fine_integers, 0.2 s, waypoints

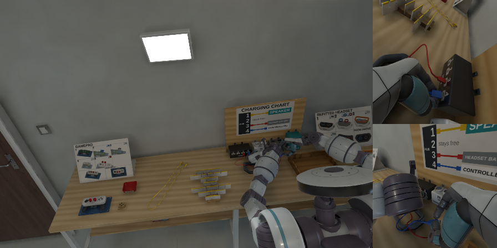R 849 -170 920, -16 55 -82, 91 41 9, 0, tips 25 42 133, 27 70 136, 9 55 85. L 978 22 832, 83 4 -55, 32 -85 42, 0, tips 18 -52 150, 26 -67 153, 9 -56 78. Base. Camera -429 481 2186, 82 0 -57, -9 -99 -12
84863,-17024,92017,-14030,-22312,-5443,19,2457,4171,13336,2714,6969,13565,880,5492,8461,97756,2215,83188,24816,7317,13519,0,1781,-5194,15006,2627,-6668,15300,875,-5582,7765,0,0,0

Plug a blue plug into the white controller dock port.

84919,-17013,92042,-14030,-22309,-5436,0,2411,4376,13276,2711,6759,13401,880,5495,8477,97807,2413,83503,24807,7333,13548,0,2403,-6224,14668,2800,-5228,14726,873,-5591,7802,-7,-25,-1
